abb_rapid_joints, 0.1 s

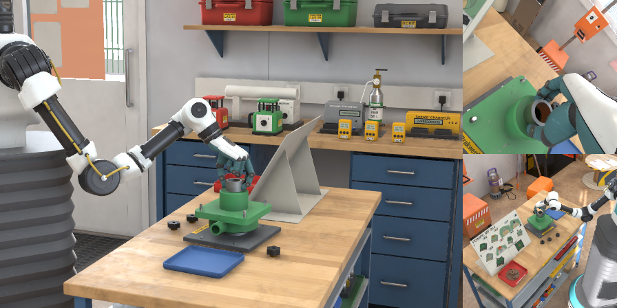R joints 23 12 100 -12 -94 33, 507 -376 152, -1 -1 -100, 77 -63 0, 37, tips 15 21 124, 24 72 125, 5 74 125, -10 43 56, -22 42 51. Torso joints 461. Base. Camera -395 -1956 615, 48 85 -20, 87 -49 1
MoveAbsJ [23.3,12.2,99.7,-11.6,-93.8,32.8], vmax, fine, tool0;
g_MoveTo 37.2;
Set_thumb [14.8,20.5,124.3];
Set_index [23.6,71.8,125.3];
Set_middle [5.5,73.7,125.5];
Set_ring [-9.9,43.0,56.0];
Set_little [-21.9,41.7,50.7];
Set_torso [460.6];
Set_base [0.0,0.0,0.0];

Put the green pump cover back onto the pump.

MoveAbsJ [23.4,12.2,99.7,-11.5,-94.0,32.7], vmax, fine, tool0;
g_MoveTo 37.9;
Set_thumb [14.8,18.5,124.3];
Set_index [23.1,73.9,125.3];
Set_middle [5.5,75.7,125.5];
Set_ring [-10.0,43.2,56.0];
Set_little [-21.5,41.7,50.6];
Set_base [0.1,0.0,0.0];
